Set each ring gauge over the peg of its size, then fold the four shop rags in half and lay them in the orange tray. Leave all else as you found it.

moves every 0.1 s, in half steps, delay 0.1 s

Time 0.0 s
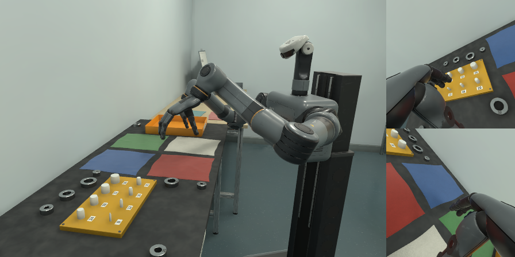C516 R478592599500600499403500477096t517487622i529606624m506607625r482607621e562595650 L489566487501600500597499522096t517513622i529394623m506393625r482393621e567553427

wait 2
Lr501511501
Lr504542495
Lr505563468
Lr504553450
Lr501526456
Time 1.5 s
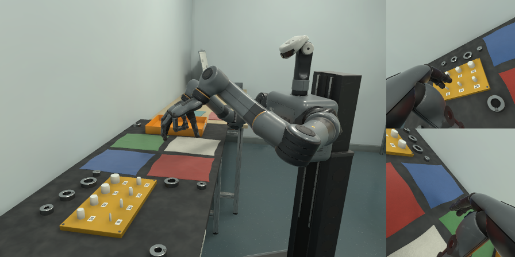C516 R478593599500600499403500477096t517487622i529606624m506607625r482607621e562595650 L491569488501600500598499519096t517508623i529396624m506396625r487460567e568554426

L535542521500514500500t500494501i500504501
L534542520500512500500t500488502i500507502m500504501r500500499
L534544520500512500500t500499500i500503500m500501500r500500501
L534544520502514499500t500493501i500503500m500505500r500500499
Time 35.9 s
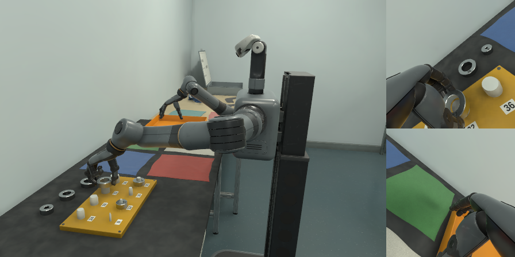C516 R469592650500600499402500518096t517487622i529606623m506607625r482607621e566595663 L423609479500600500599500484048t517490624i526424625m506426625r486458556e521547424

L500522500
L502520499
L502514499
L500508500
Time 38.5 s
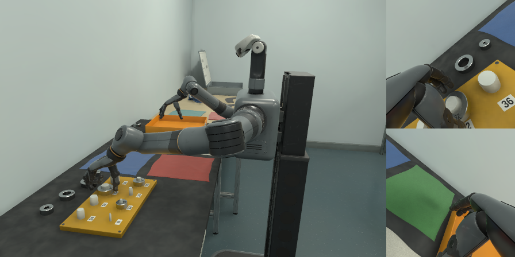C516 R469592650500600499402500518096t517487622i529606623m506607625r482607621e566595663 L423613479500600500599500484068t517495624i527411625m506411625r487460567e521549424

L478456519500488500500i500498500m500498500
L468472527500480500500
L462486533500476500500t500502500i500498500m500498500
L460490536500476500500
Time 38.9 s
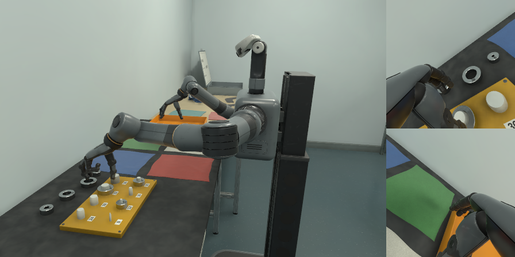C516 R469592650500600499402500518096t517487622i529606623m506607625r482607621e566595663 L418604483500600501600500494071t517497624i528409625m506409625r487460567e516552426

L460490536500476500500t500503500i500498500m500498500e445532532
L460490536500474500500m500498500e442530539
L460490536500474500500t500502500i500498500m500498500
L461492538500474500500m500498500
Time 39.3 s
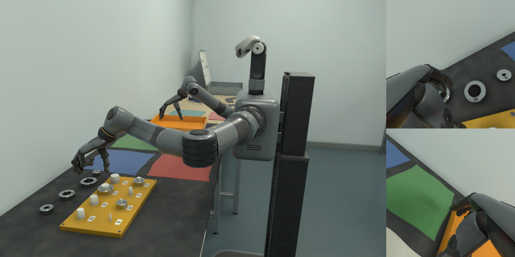C516 R469592650500600500402500518096t517487622i529606623m506607625r482607621e566595664 L409602491500600501599500512076t516500624i528407625m506407625r487460567e503560433

L464498535500478500500t500501500i500498500
L469508529499482502500
L478520519499488502500
L488528510
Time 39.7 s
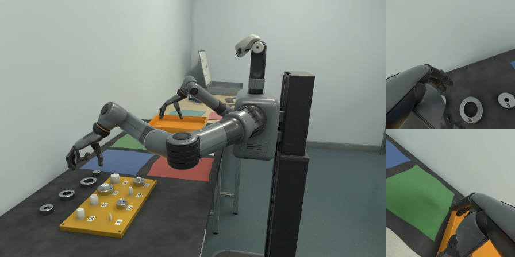C516 R469592650500600499402500518096t517487622i529606623m506607625r482607621e566595663 L402602498500600500596500529079t516501624i528405625m506406625r487460567e492566443

L497524503
L500512500
L500502500
hold
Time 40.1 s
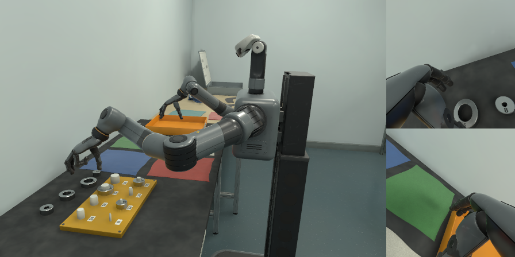C516 R469592650500600499402500518096t517487622i529606623m506607625r482607621e566595663 L400607499500600500595500531079t516501624i528405625m506405625r487460567e491568445

hold
L502516499
L504532499
L504540499500502500500t501499500i500501500m500501500
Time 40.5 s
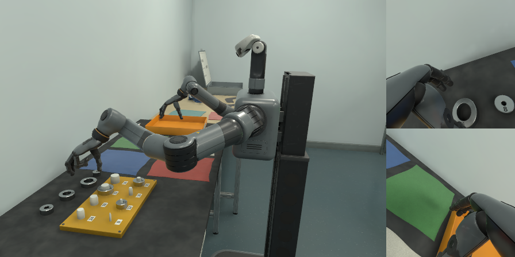C516 R469592650500600499402500518096t517487622i529606623m506607625r482607621e566595663 L400610499500600500595500531079t516501624i528405625m506405625r487460567e492569445

L504540499t501498500i500502500
L502540499t500496501m500502500
L500538500t500499500m500501500
L501524502
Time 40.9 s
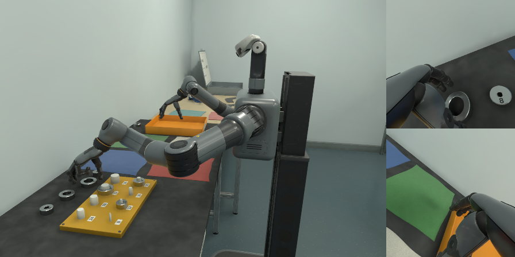C516 R469592650500600499402500518096t517487622i529606623m506607625r482607621e566595663 L401618499500600500595500530076t517499624i528407625m506407625r487460567e493572445

hold
hold
Lt500498500i500502500m500503500
Lt500495500i500505500m500505500
hold
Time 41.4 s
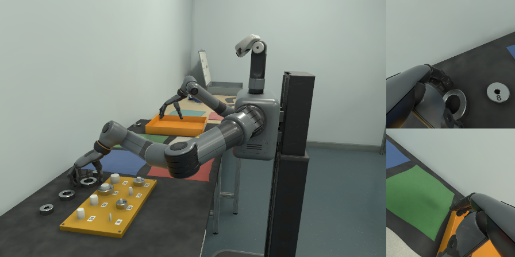C516 R469592650500600499402500518096t517487622i529606623m506607625r482607621e566595663 L401620499500600500595500530074t517498624i528408625m506408625r487460567e493573445

Lt500495500i500505500m500505500
Lt500496500i500505500m500505500
Lt500496500i500505500m500505500
Lt500501500i500505500m500505500
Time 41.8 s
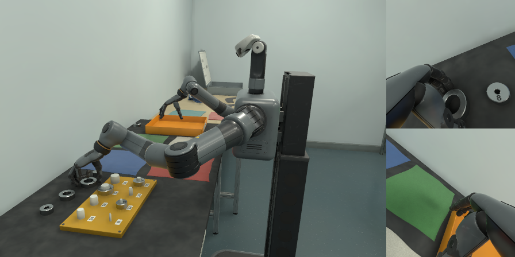C516 R469592650500600499402500518096t517487622i529606623m506607625r482607621e566595663 L401620499500600500595500530062t517493624i527415625m506415625r487460567e493573445

Lt500501500i500505500m500505500
Li500505500m500505500
Li500505500m500505500
Li500505500m500505500
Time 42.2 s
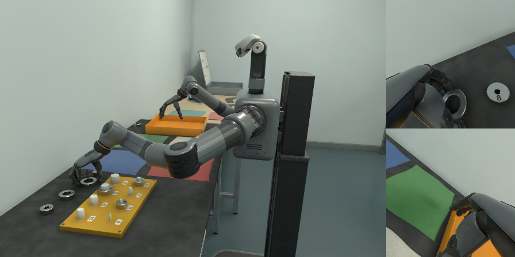C516 R469592650500600499402500518096t517487622i529606623m506607625r482607621e566595663 L401620499500600500595500530056t517494624i526421625m506422625r487460567e493573445

Li500501500m500505500
Lt500494500i500502500m500502499
Lt501484499i500506499m500505498r500500498
Lt501476498i499511498m500509497r500500497
Lt501475497i499512498m500511497
Lt501474497i499514498m500514497r500500497
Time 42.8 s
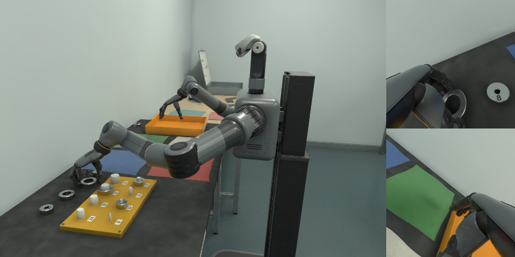C516 R469592650500600499402500518096t517487622i529606623m506607625r482607621e566595663 L401620499500600500595500530052t517491623i526423625m506423624r487460564e493573445

Lr500500497
hold
Lr500500497
hold
L502498499
L502484499r500499497e496486499
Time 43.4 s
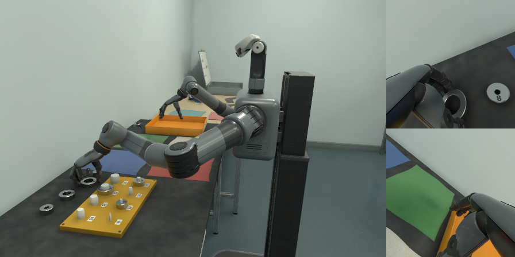C516 R469592650500600499402500518096t517487622i529606623m506607625r482607621e566595663 L401620499500600500595500530052t517492624i526423625m506424625r487460560e493573445

L499468498
L500450500500500500500
L502440501
L506434500t503474497r500498499
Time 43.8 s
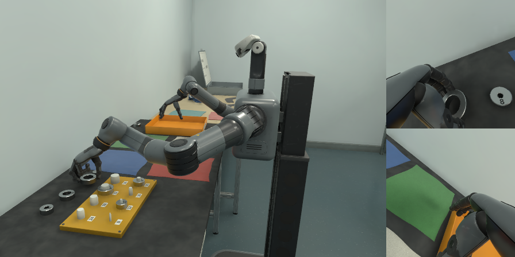C516 R469592650500600499402500518096t517487622i529606623m506607625r482607621e566595663 L401613499500600500595500530052t516492624i526424625m506424625r487459557e492569444

L512438499500502500500
L529454500500510500500
L541468499500518500500
L553484498499524498500
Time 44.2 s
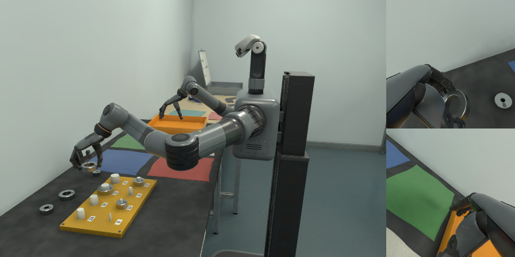C516 R469592650500600499402500518096t517487622i529606623m506607625r482607621e566595663 L404602499500600500596500527052t517492624i526424625m506424625r486457556e493566442

L560494498499526498500e545474459
L564498499500524500500e547470460
L562500499500524500500e548466462
L556502499499522498500e543472469
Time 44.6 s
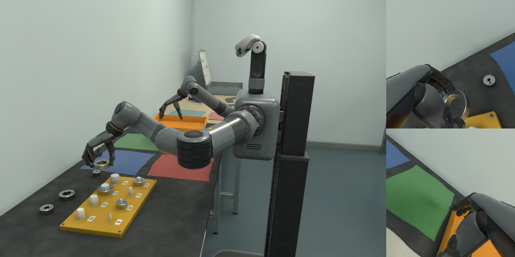C516 R469592650500600499402500518096t517487622i529606623m506607625r482607621e566595663 L416600499500600500600500510052t517492624i526424625m506424625r486457556e503560433

L548506499499520498500e539474477
L529514500
L510520499
L500512500502500499500
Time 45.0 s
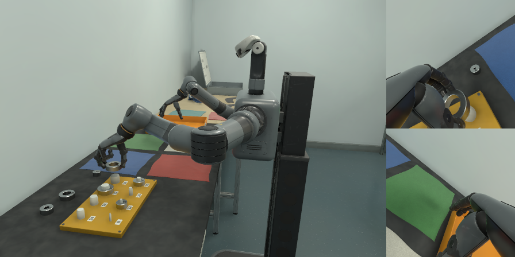C516 R469592650500600499402500518096t517487622i529606623m506607625r482607621e566595664 L426602499500600499600500496052t517492624i526424625m506424625r486457556e511556428

hold
hold
hold
hold
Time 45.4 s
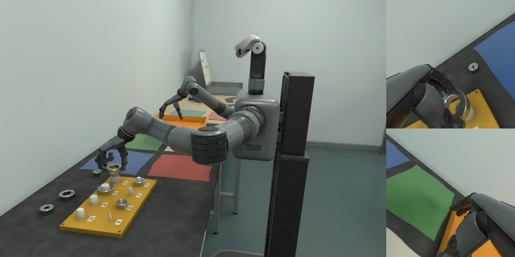C516 R469592650500600499402500518096t517487622i529606623m506607625r482607621e566595664 L426604499500600500600500496052t517492624i526424625m506424625r486457556e511556428

L500506500
L501512502
L501518502500502500500
L501522502
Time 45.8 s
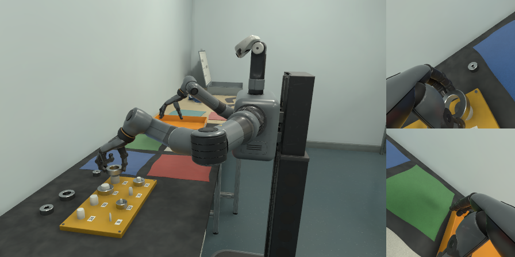C516 R469592650500600499402500518096t517487622i529606623m506607625r482607621e566595664 L426606499500600500600500496052t517492624i526424625m506424625r486457556e511557428

L502526499
L502528499
L500524500
L500522500
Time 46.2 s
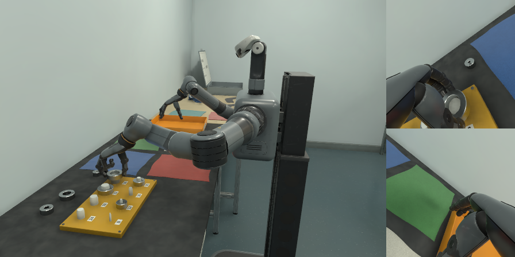C516 R469592650500600499402500518096t517487622i529606623m506607625r482607621e566595664 L426611499500600500600500495052t517492624i526424625m506424625r486457556e511559428

L500516500
L502510499
L502504499
hold
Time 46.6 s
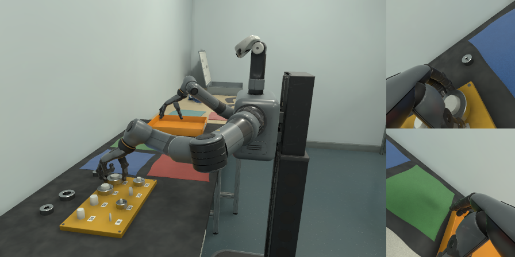C516 R469592650500600499402500518096t517487622i529606623m506607625r482607621e566595664 L426615499500600500600500495052t517492624i526424625m506424625r486457556e511561428

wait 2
Lt501487499i500506499m500506498
L500500500t501500500i500501500m500501500
Lt500501500i500499500m500499500
Lt500501500i500498500m500498500
Lt500501500i500498500m500498500
Lt500502500i500497500m500497500
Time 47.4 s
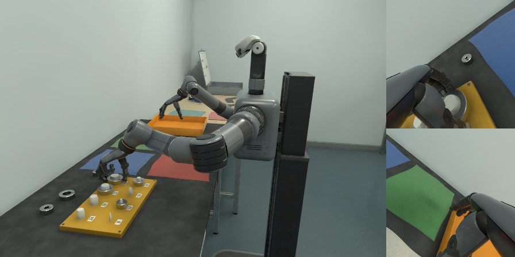C516 R469592650500600499402500518096t517487622i529606623m506607625r482607621e566595664 L426616499500600500600500495057t517495623i526421625m506422625r486457556e511561428

Lt500507500i501489500m500488500r500502504
Li501489500m500488500r500503506
Lt500503500r500502507
Lt500498500r500501506
Lr500500504
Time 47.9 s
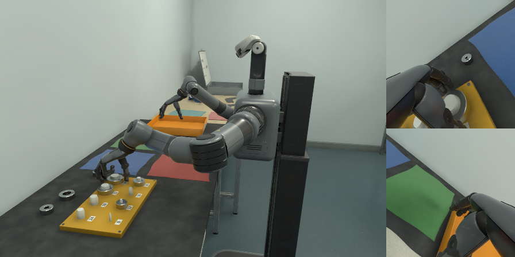C516 R469592650500600499402500518096t517487622i529606623m506607625r482607621e566595664 L426616499500600500600500495074t517501624i527411625m506410625r487460562e511561428

Lt500497500r500500503
hold
hold
L501478502
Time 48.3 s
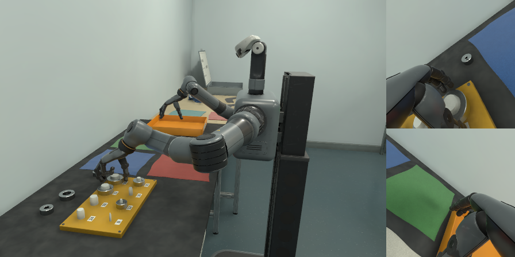C516 R469592650500600499402500518096t517487622i529606623m506607625r482607621e566595664 L426616499500600500600500495071t517497624i528410625m506409625r487460566e511561428

L497458505t500499500
L482446517t500495500i500502500m500502499r500500499
L463450531498502501500t500497500m500503500r500500501
L446466546t500496500m500502500r500500501
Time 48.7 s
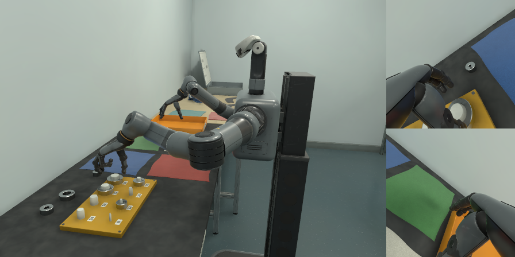C516 R469592650500600499402500518096t517487622i529606623m506607625r482607621e566595664 L422606502500600500600500495067t517494624i527411625m506411624r487460566e506561431

L436482555500504500500t500491500i500505500m500505500r500500498
L433488558t500499500i500500499m500501500r500500499
L435490557501504502500t500493500i500504500m500504500r500500499
L443502549t500501500i500502500m500502500r500500501e453510555
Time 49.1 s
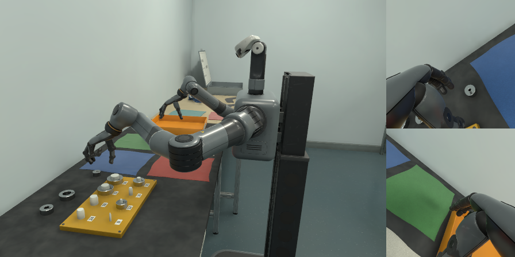C516 R469592650500600500402500518096t517487622i529606623m506607625r482607621e566595664 L410603513501600500600499492060t517490624i527414624m506414625r487460565e495566440

L453514540501502502500t500496500i500503501
L470524525t500490499i500506500m500505499r500500498
L484530511t500499500i500501500m500501500r500500501
L494520500t500503500i500501500m500501500
